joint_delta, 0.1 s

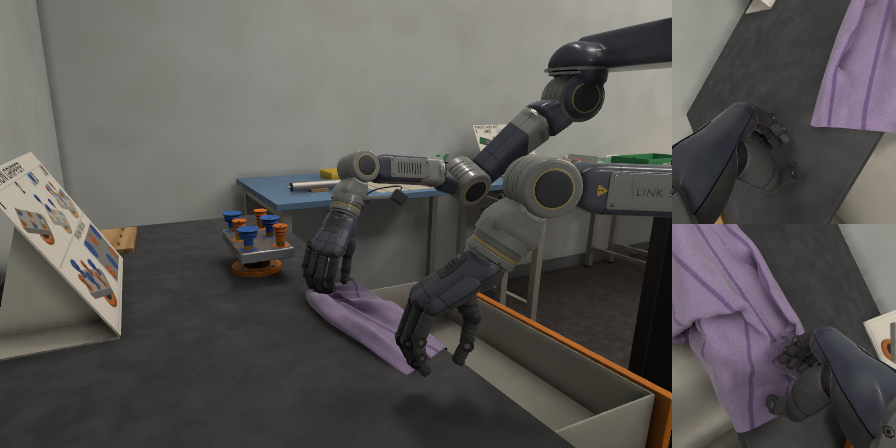R joints 18 55 -31 47 40 -68 -37, 672 -200 878, -3 -11 -99, 78 62 -9, 44, tips 15 17 124, 20 76 125, 4 76 125, -13 77 121, -27 79 109. L joints 23 67 -67 53 55 -60 -3, 679 150 912, -4 10 -99, -89 44 8, 28, tips 16 -28 123, 21 -70 125, 4 -73 125, -12 -73 122, -27 -75 109. Torso joints 611. Base. Camera 1007 571 1213, -39 -89 -25, -92 40 0

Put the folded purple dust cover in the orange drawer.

R499500499496498500500499t500500500i501501500m500500500r500500500 L485491491526427498645507t499507501i500497500m500501500r500500500l500500500 B500500500
